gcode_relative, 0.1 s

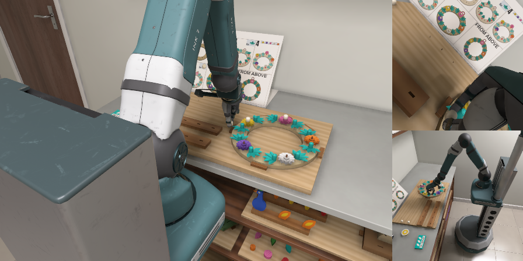R 550 94 82, 0 0 -100, 99 15 0, 4, tips 15 32 124, 16 58 126, 7 44 65. Base. Camera -195 -259 595, 69 46 -56, 54 -84 -3

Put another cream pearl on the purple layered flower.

G91 G1 X-14.0 Y-18.7 Z-0.8 A0.0 B0.0 C-2.2 S0.0
